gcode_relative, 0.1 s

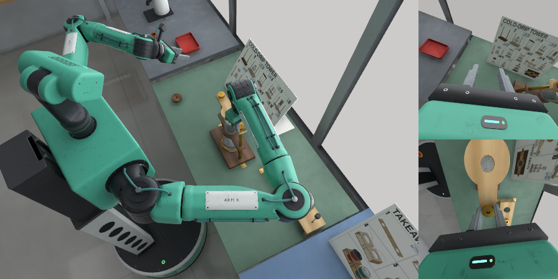R 513 -162 301, 1 -1 -100, 100 -7 1, 27. L 546 265 350, 77 -2 -64, -2 -100 1, 46. Base. Camera 122 -582 1215, 25 43 -87, 78 -61 -8

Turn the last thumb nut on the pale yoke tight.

T1 G91 G1 X0.0 Y0.0 Z0.0 A0.0 B0.0 C0.2 S38.8
